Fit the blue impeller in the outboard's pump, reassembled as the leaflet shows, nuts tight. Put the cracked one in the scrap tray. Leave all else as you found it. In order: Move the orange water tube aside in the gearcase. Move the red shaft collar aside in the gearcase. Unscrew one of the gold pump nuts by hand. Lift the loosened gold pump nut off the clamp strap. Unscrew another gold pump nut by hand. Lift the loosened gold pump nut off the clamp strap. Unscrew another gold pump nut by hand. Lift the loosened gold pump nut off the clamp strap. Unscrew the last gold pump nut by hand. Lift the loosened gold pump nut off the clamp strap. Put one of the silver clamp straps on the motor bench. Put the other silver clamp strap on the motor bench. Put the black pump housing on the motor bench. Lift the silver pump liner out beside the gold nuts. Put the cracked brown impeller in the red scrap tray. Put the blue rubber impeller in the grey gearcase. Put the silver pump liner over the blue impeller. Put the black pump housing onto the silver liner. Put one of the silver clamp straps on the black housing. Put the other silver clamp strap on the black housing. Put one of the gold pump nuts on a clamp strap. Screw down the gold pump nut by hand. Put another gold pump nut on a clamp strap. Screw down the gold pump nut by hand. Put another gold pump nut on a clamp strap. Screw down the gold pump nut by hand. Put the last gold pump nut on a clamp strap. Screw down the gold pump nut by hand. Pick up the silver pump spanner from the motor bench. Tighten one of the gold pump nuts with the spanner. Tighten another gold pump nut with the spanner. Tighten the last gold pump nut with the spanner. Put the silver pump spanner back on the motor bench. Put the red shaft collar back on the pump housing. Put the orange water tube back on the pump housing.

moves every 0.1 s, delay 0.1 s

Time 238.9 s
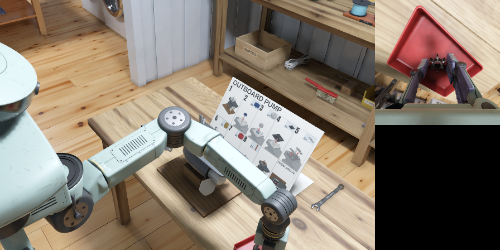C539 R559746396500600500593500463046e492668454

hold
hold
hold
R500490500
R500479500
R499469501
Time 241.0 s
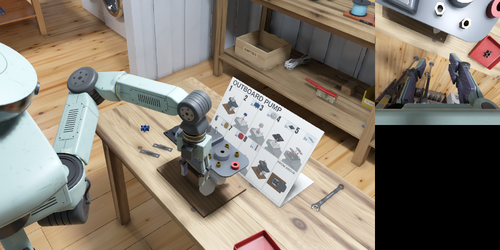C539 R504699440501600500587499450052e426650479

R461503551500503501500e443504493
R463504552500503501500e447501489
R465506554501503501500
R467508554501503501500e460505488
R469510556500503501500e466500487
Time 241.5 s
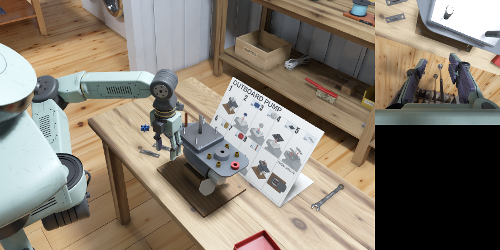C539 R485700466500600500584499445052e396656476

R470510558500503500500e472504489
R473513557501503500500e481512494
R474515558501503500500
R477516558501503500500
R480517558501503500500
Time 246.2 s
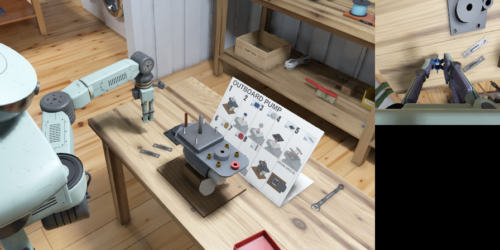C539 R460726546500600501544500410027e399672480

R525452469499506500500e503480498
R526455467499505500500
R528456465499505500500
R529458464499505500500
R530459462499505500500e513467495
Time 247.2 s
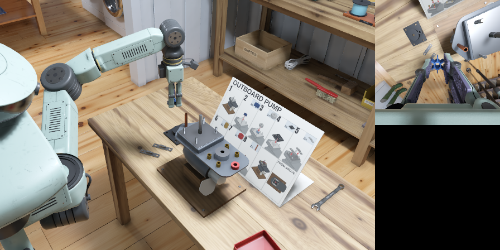C539 R491680508500600500525500403027e409645476

R533471458499505500500
R532475460499505500500e528491499
R529482464499504500500e526495499
R524493470499503500500
R518501477500503500500
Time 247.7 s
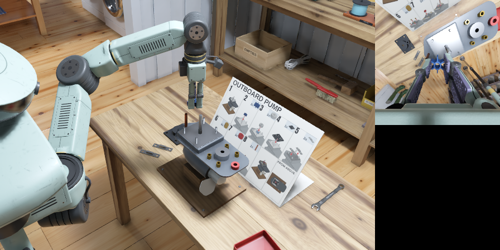C539 R508667487500600500516500401027e423638474

R510508487
R504511495
R501508499
hold
hold
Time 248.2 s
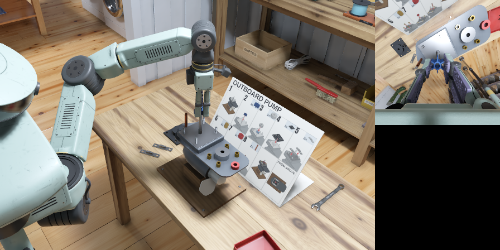C539 R512671482500600500514500401027e426638474

R500500500500501500500
hold
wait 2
R501501500500499500500
R502502500
R501504500500499500500
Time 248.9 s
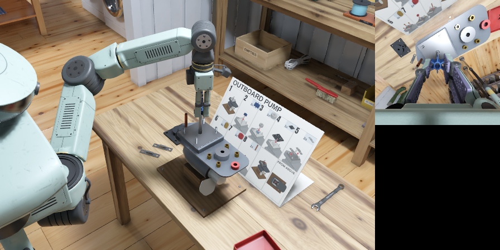C539 R512671482500600500514500401027e426638474

R500505500
R500505500
R500505500
R500506500
R500507500
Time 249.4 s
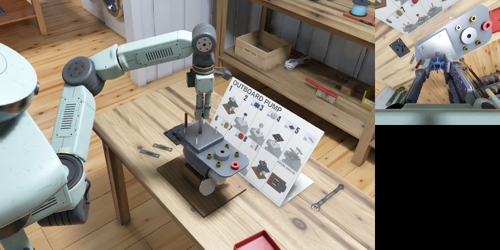C539 R512673481500600500515500401027e426639475

R500507500
R500506500
R500505500
R500505500500500500496
R500506500
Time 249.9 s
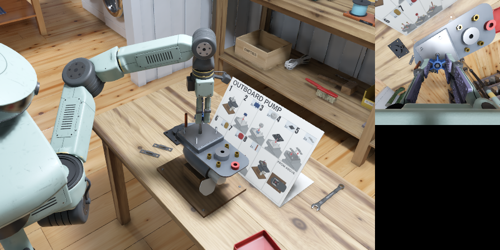C539 R512677482500600500515500401033e426641475

R500506500500500500494
R500506500
R500505500
R500505500
R500505500
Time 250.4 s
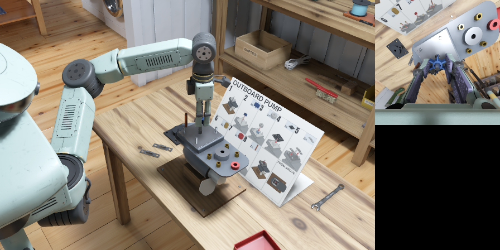C539 R512680481500600500515500401035e425642476

R500506500
R500506500
R500505500
R500505500
R500506500
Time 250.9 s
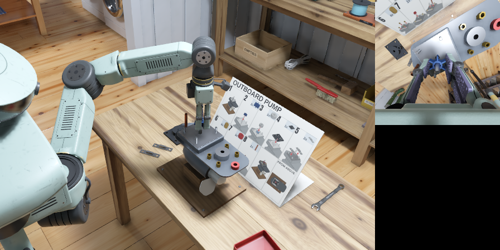C539 R512683481500600500515500401035e425643477

R500506500
R500506500
R500505500
R500505500
R500506500
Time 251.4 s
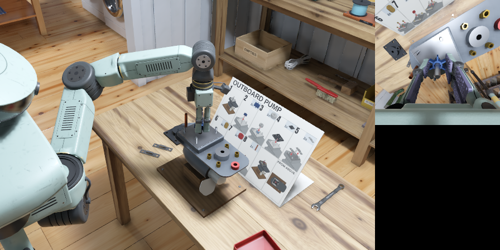C539 R512686482500600500515500401035e424645477

R500506500
R500505500
R500505500
R500506500
R500506500
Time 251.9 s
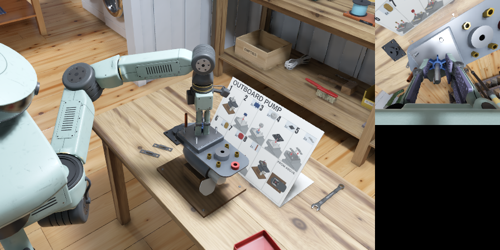C539 R512689481500600500515500401035e424646478

R500506500
hold
hold
R500501500500500500517
hold
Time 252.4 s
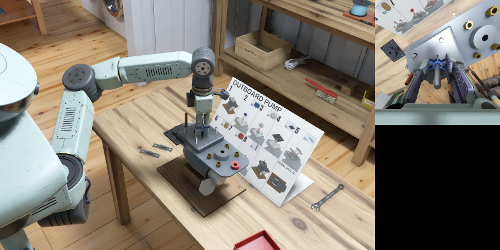C539 R512691481500600500515500401035e424647478

hold
hold
hold
hold
R500491500
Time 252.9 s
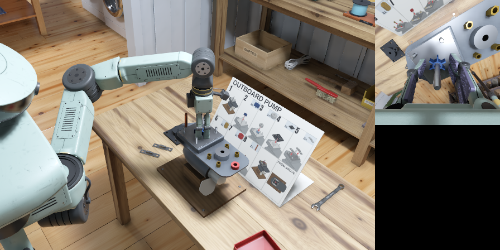C539 R512691481500600500515500401052e423647478

R500482500
R501475499500498500500
R504473498500496500506
R511478494500492500500
R519485487500488500500
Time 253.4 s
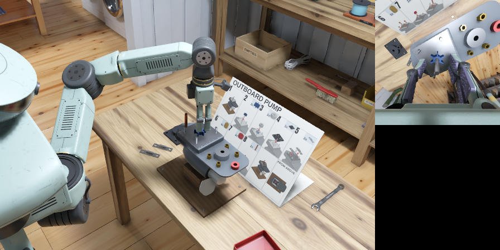C539 R512683481500600500517500401052e425642476

R526494477500485500500
R529502469500482500500
R525511465500481500500
R518518465500482500500e518505500
R510520473500486500500e512514505
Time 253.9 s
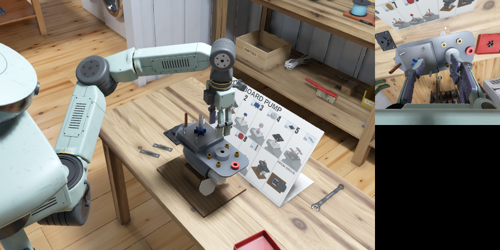C539 R526680468500600500546500411058e438637473

R505519484499490499500e505514506
R502514492499493499500e500509504
R500509497500496500500
R500505499500498500500
hold
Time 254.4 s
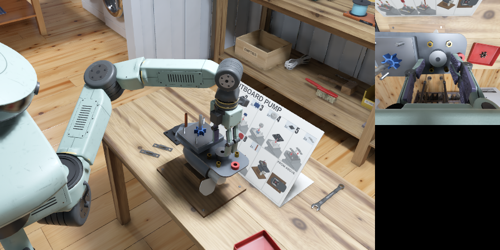C539 R529688460500600500561500421058e441642475

hold
hold
hold
R500509500
R500517500
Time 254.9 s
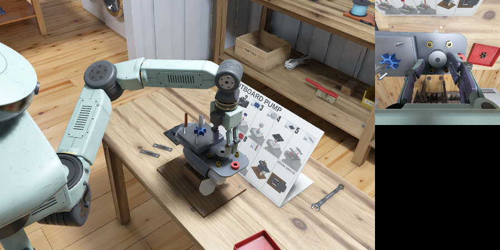C539 R529689460500600500562500421058e441642475

R500519500
R500514500
R500508500
R500502500
hold
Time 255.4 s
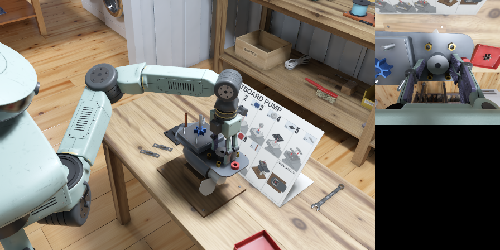C539 R529697460500600500562500421058e440646476

R500500500500500500480
hold
hold
hold
hold
hold
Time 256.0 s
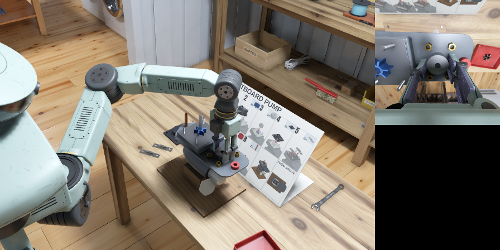C539 R529697460500600500562500421045e440646476

hold
R500500500500500500490
hold
hold
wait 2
R500490500
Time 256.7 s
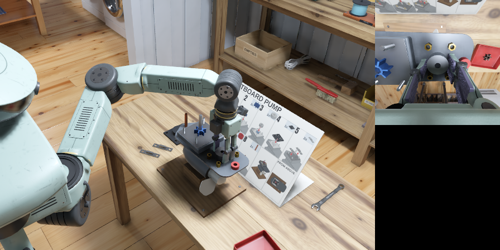C539 R529697460500600500562500421045e441646476

R499480501
R496471505
R492464510
R485459520
R478458528
